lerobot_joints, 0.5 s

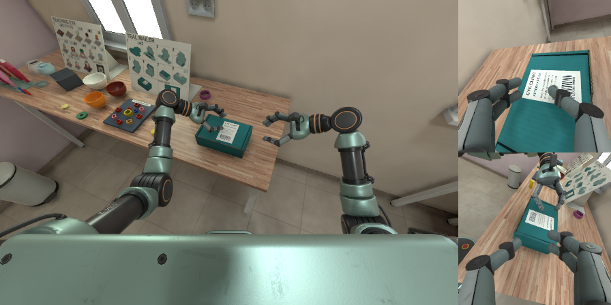R joints 12 25 117 74 -86 23, 501 -144 183, 31 78 -55, 93 -11 36, 41, tips 0 -30 146, 12 28 146, -12 28 147. L joints 33 -1 76 54 -94 -5, 612 36 119, 13 -82 -56, -93 10 -36, 41, tips 0 30 146, 12 -29 147, -12 -28 146. Torso joints 625. Base. Head 0 57. Camera 123 -1 623, 54 0 -84, 0 -100 0
{"right_j1.pos": 12.3, "right_j2.pos": 25.4, "right_j3.pos": 117.1, "right_j4.pos": 74.0, "right_j5.pos": -86.1, "right_j6.pos": 23.0, "right_grip.pos": 32, "right_thumb_x.pos": 0.0, "right_thumb_y.pos": -29.8, "right_thumb_z.pos": 145.6, "right_index_x.pos": 11.5, "right_index_y.pos": 28.1, "right_index_z.pos": 146.4, "right_middle_x.pos": -11.5, "right_middle_y.pos": 28.4, "right_middle_z.pos": 146.7, "left_j1.pos": 33.5, "left_j2.pos": -1.3, "left_j3.pos": 76.1, "left_j4.pos": 53.9, "left_j5.pos": -93.5, "left_j6.pos": -4.6, "left_grip.pos": 33, "left_thumb_x.pos": 0.0, "left_thumb_y.pos": 30.0, "left_thumb_z.pos": 145.6, "left_index_x.pos": 11.5, "left_index_y.pos": -28.5, "left_index_z.pos": 146.8, "left_middle_x.pos": -11.5, "left_middle_y.pos": -28.2, "left_middle_z.pos": 146.3, "t1.pos": 625.4, "forward.pos": 0.0, "left.pos": 0.0, "turn_left.pos": 0.0, "pan.pos": 0.0, "tilt.pos": 57.4}

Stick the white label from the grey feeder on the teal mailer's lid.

{"right_j1.pos": 12.2, "right_j2.pos": 25.4, "right_j3.pos": 117.1, "right_j4.pos": 74.0, "right_j5.pos": -86.1, "right_j6.pos": 22.9, "right_grip.pos": 35, "right_thumb_x.pos": 0.0, "right_thumb_y.pos": -31.5, "right_thumb_z.pos": 145.8, "right_index_x.pos": 11.5, "right_index_y.pos": 29.5, "right_index_z.pos": 146.2, "right_middle_x.pos": -11.5, "right_middle_y.pos": 29.3, "right_middle_z.pos": 146.6, "left_j1.pos": 34.2, "left_j2.pos": 10.7, "left_j3.pos": 80.6, "left_j4.pos": 66.1, "left_j5.pos": -98.3, "left_j6.pos": -1.3, "left_grip.pos": 34, "left_thumb_x.pos": 0.0, "left_thumb_y.pos": 31.4, "left_thumb_z.pos": 145.5, "left_index_x.pos": 11.5, "left_index_y.pos": -30.2, "left_index_z.pos": 146.7, "left_middle_x.pos": -11.5, "left_middle_y.pos": -29.7, "left_middle_z.pos": 146.2, "t1.pos": 625.5, "forward.pos": 0.1, "left.pos": 0.0, "turn_left.pos": 0.0, "pan.pos": 0.0, "tilt.pos": 57.4}
